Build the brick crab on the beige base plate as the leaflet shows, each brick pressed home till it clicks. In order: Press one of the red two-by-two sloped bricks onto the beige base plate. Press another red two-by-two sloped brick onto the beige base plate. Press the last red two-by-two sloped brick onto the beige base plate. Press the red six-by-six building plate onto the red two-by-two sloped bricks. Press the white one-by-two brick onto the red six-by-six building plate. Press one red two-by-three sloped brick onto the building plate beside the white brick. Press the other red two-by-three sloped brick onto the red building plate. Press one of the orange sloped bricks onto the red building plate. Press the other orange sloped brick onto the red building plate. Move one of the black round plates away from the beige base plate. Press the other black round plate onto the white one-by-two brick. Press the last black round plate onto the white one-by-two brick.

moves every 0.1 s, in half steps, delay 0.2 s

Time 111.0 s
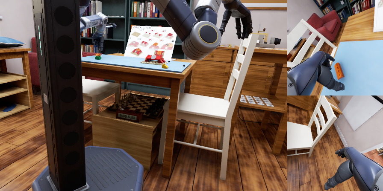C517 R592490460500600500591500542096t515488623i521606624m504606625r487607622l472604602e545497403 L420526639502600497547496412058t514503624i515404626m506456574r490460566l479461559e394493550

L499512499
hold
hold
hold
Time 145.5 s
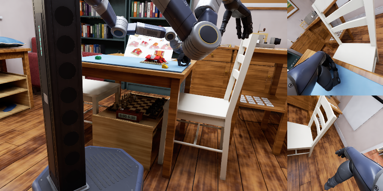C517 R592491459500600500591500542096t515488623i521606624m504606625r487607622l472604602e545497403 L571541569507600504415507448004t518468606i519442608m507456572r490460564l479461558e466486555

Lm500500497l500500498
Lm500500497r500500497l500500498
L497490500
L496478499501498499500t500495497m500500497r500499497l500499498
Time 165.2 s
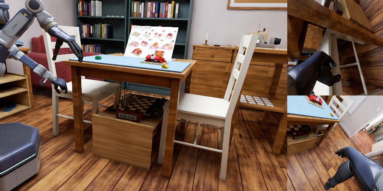C517 R417527477500600500600500509096t515488623i521606624m504606625r487607622l472604602e352532440 L352612617493587549401500487017t515475624i515431625m506457574r490460566l478461560e262536617

R497540500e500542500 L497540500e500542500
R500538500e503540500 L499538499e500542500
R500540500e500542500 L500542500e501542499
R497542500e499542501 L500542500e501542499
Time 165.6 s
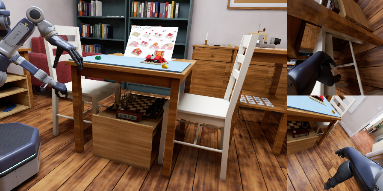C517 R417536477500600500600500509096t515488623i521606624m504606625r487607622l472604602e352541440 L352621617493587549401500487017t515475624i515431625m506457574r490460566l478461560e262545618

R497540500e500540500 L497540500e500542500
R499538499e503540500 L497538500e500540500
R499540499e500542500 L500540500e503542500
R499540501e500542500 L500540500e503542500
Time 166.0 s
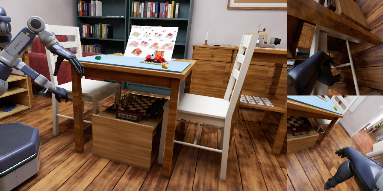C517 R417545477500600500600500509096t515488623i521606624m504606625r487607622l472604602e352550440 L352630617493587549401500487017t515475624i515431625m506457574r490460566l478461560e262554617

R499538501e503540500 L500538500e500542500
R500540500e500540500 L500540500e500542500
R499540499e500540500 L499540499e500540500
R499540499e500542500 L499540499e501540499
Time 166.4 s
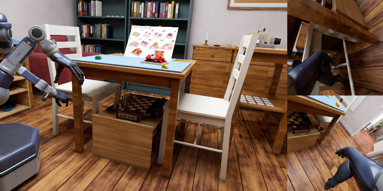C517 R417554478500600500600500509096t515488623i521606624m504606625r487607622l472604602e353559440 L352639617493587549401500487017t515475624i515431625m506457574r490460566l478461560e262563618

R499538499e503540500 L499538501e500540500
R499538501e503540500 L499540501e500542500
R499538501e503540500 L500540500e500542500
R499542499e499542501 L499542499e501542499
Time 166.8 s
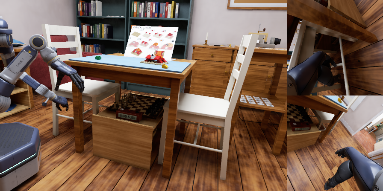C517 R417563477500600500600500509096t515488623i521606624m504606625r487607622l472604602e352568440 L352648617493587549401500487017t515475624i515431625m506457574r490460566l478461560e262572618

R499540499e499542501 L499540499e503542500
R499540499e500540500 L500540500e503542500
R499540501e501540499 L500540500e503542500
R499540501e500542500 L500540500e501542499
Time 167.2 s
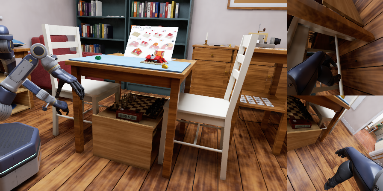C517 R417573477500600500600500509096t515488623i521606624m504606625r487607622l472604602e352579440 L352658617493587549401500487017t515475624i515431625m506457574r490460566l478461560e262583618

R499540499e500540500 L500540500e500542500
R499540499e500540500 L500540500e500542500
R500538500e501540501 L499540499e500542500
R500534500e503538500 L499536499e500540500
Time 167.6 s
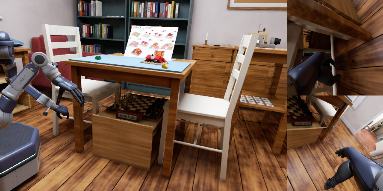C517 R417581477500600500600500509096t515488623i521606624m504606625r487607622l472604602e352586440 L352666617493587549401500487017t515475624i515431625m506457574r490460566l478461560e262590618

R499530499e507534498 L500530500e500538503
R497524500e508528497 L499524501e499532504
R499518501e504520498 L499518501e500522503
R499510501e500512500 L500510500e500512500
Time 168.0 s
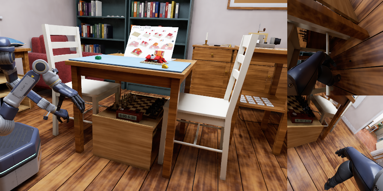C517 R417588477500600500600500509096t515488623i521606624m504606625r487607622l472604602e353594440 L352673617493587549401500487017t515475624i515431625m506457574r490460566l478461560e262599618

R499504499 L500504500
R499502499
hold
hold
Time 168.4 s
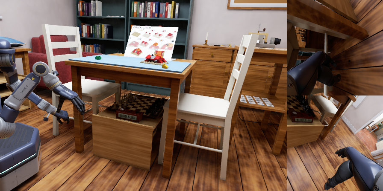C517 R417590477500600500600500509096t515488623i521606624m504606625r487607622l472604602e354597439 L352675617493587549401500487017t515475624i515431625m506457574r490460566l478461560e262602618

hold
R499504501 L500504500
R499516501e501516501 L500516500e501518499
R499532499e503534500 L500532500e500536500
R499544499e500546500 L499546499e501546499
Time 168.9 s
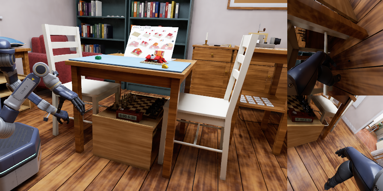C517 R417591478500600500600500509096t515488623i521606624m504606625r487607622l472604602e353597439 L352676617493587549401500487017t515475624i515431625m506457574r490460566l478461560e262602618

R500548500e494548503 L500550500e503546497
R500548500e494546503 L500548500e503544497
R499542499e499542499 L500542500e500542500
R499528499e508534497 L499530499e499538504
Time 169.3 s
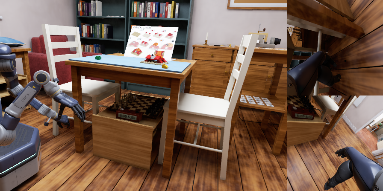C517 R417601478500600500600500509096t515488623i521606624m504606625r487607622l472604602e353606440 L352686617493587549401500487017t515475624i515431625m506457574r490460566l478461560e262611618

R500512500e510518498 Le499522504
hold
hold
R497500500
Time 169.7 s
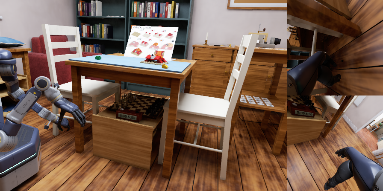C517 R417606477500600500600500509096t515488623i521606624m504606625r487607622l472604602e354613439 L352691617493587549401500487017t515475624i515431625m506457574r490460566l478461560e261618618

hold
L501502501
L503506503
L507514504
L515528508503500500500
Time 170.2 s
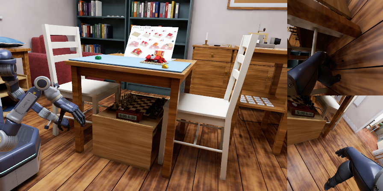C517 R417606477500600500600500509096t515488623i521606624m504606625r487607622l472604602e354613439 L352692617493587549401500487017t515475624i515431625m506457574r490460566l478461560e262618618

L522540512
L526548516503502500500
L531550520
L537550522503502500500
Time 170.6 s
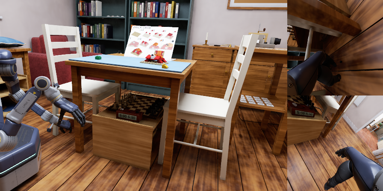C517 R417606477500600500600500509096t515488623i521606624m504606625r487607622l472604602e354613439 L356699619493586550401500487017t515475624i515431625m506457574r490460566l478461560e265621616

L541546526503502500500
L543538530503504500500
L544530535504504498500
L544524535
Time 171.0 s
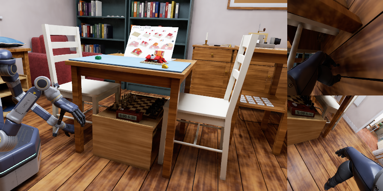C517 R417606477500600500600500509096t515488623i521606624m504606625r487607622l472604602e354613439 L365710625493585552401499489017t515475624i515431625m506457574r490460566l478461560e276625610

L541516532
L531508522501502499500
L519502515
L509500505501500499500
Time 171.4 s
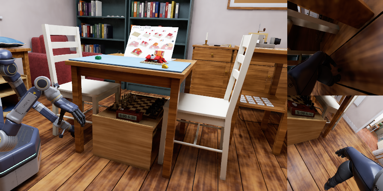C517 R417606477500600500600500509096t515488623i521606624m504606625r487607622l472604602e354613439 L372714632494584554401499489017t515475624i515431625m506457574r490460566l478461560e285625611

L503498503
hold
hold
hold
hold
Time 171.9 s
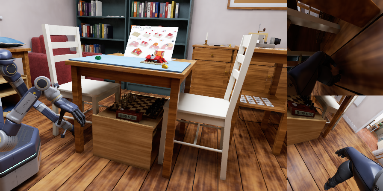C517 R417606477500600500600500509096t515488623i521606624m504606625r487607622l472604602e354613439 L374715633494584554401500490017t515475624i515431625m506457574r490460566l478461560e288625611

L500500500
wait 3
L499506504
L495514509
L495518512
L498516511499500499500
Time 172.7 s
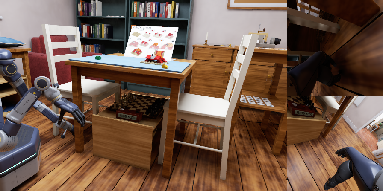C517 R417606477500600500600500509096t515488623i521606624m504606625r487607622l472604602e354613439 L374716633494584554401500490017t515475624i515431625m506457574r490460566l478461560e289625611

L500512508
L500508506
hold
hold
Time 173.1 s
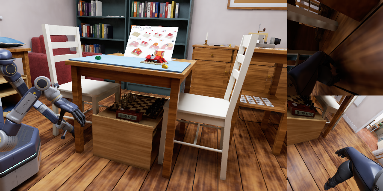C517 R417606477500600500600500509096t515488623i521606624m504606625r487607622l472604602e354613439 L374719635494584554401500490017t515475624i515431625m506457574r490460566l478461560e291625610

Lt500495500i500504500
Lt500494500i500505500
hold
L499500499t501495500i501506500
Lt501495500i501506500
Li501507500
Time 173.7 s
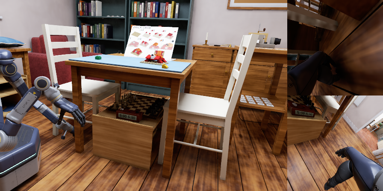C517 R417607477500600500600500509096t515488623i521606624m504606625r487607622l472604602e354613439 L374719636495584554401500490011t514471624i515434626m506457574r490460566l478461560e291625610

Lt500496500i501508499
Lt500496500i501509499
Lt500496500i501509499
Lt500495500
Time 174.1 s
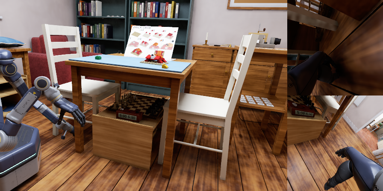C517 R417606477500600500600500509096t515488623i521606624m504606625r487607622l472604602e354613439 L374719636495584554401500490004t515466624i515438626m506457574r490460566l478461560e291625610

Lt500495500i501509499
Lt500497499i501507498
Lt501493497i502511496m500500498r500500498l501500498
Lt502488495i503514494m500500497r500500497
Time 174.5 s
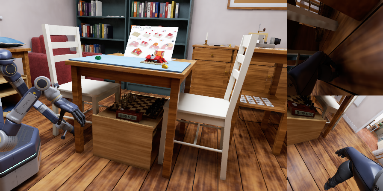C517 R417606477500600500600500509096t515488623i521606624m504606625r487607622l472604602e354613439 L374719636495584554401500490000t515463625i515441627m506457574r490460566l478461560e291625610

Lt502486495i502511495m500500497l501500497
Lt502486495m500500497r500500497l501500497
Lt502489496m500500497r500500497
hold
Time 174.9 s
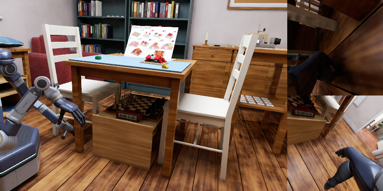C517 R417606477500600500600500509096t515488623i521606624m504606625r487607622l472604602e354613439 L374719635495584554401500490000t515463624i516444626m506457571r490460564l479461558e291625610

Lm500500497r500500497l500500498
hold
Lm500500497r500499497l500500498
L499500501m500500497l500499498
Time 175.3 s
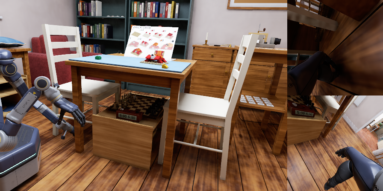C517 R417606477500600500600500509096t515488623i521606624m504606625r487607622l472604602e354613439 L374719635495584554401500490000t515462624i516443626m506456567r490460559l479461554e291625610

L500494497
L497486492m500499498r499499498l500499498
L489474479t501493498i502509497m500499498e472500507
L477468469t501496499i501506498m500499499r499498499l500499500
L461470460t501495499m500500501r500499501
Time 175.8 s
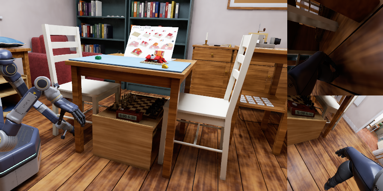C517 R417607477500600500600500509096t515488623i521606624m504606625r487607622l472604602e354613439 L373718635495584554401500490000t515463624i516444626m506456564r490459558l479460552e289625610

L450472457t501493498i501508498
L450462460t501491497i501509497e435500495
L453452463t501490497i502510497m500500499r500499499e444488511
L455446470t501489497i502511496l500500499
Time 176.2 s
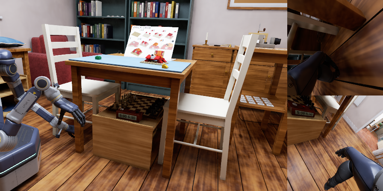C517 R417606477500600500600500509096t515488623i521606624m504606625r487607622l472604602e354613439 L366711626495584554401501490000t516463624i516443626m506455564r490458557l478459552e277626609

L459442474t501488496i502512495
L465444479t501489496
L471450484i501512496m500500499r500500499
L480464493
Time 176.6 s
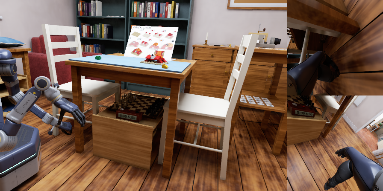C517 R417606477500600500600500509096t515488623i521606624m504606625r487607622l472604602e354613439 L356698619495584554400501490000t516463624i516444626m506455564r490457557l478459551e263622614

L488478495
Lt501491497i502511496
Lt501495499i501507498
Lt501496499i501506498m500500502r500500501l501500501
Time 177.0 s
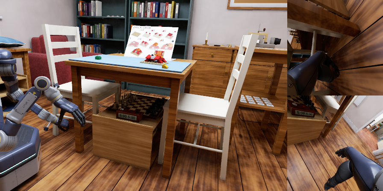C517 R417607477500600500600500509096t515488623i521606624m504606625r487607622l472604602e354613439 L352692617495584554401501490000t516462624i516443626m506455563r490457556l478459551e261619616

Lt501495498m500500503r500501502l501501502
L500498500t501494498r500501503
R500496500 L500496500
R500490500e500490500 L500490500e500492500
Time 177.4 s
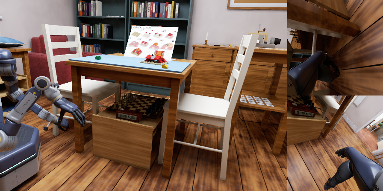C517 R417606477500600500600500509096t515488623i521606624m504606625r487607622l472604602e354613439 L352692617495584554401500490000t516464624i516444626m506455564r490458557l478459552e261619616

R500482500e500482500 L500482500e499482499
R499476499e497476500 L500476500e499476499
R497472500e499472501 L499472499e500472500
R499464501e500466500 L499466499m500501501l500500501e500466500
